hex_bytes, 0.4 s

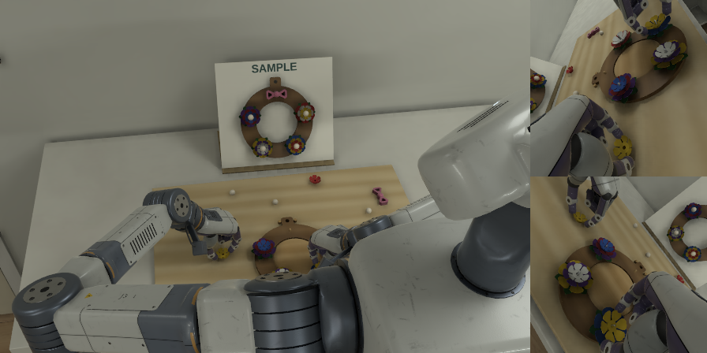R 150 959 677, 0 100 -1, -57 1 82, 24, tips 15 19 125, 15 72 125, 7 43 71, -10 40 63, -21 39 57. L -69 982 731, 0 100 1, -86 0 -51, 13, tips 15 -28 124, 15 -68 125, 7 -43 70, -10 -41 63, -21 -40 57. Base. Camera 1006, 2 71 70, 100 -3 0

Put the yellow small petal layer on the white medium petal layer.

800800800800800800B087FE7CF8017FF84B80280180180F80180080F7FA80180F800800800800800800E65800800800800800800800800800800800800800800800800800800
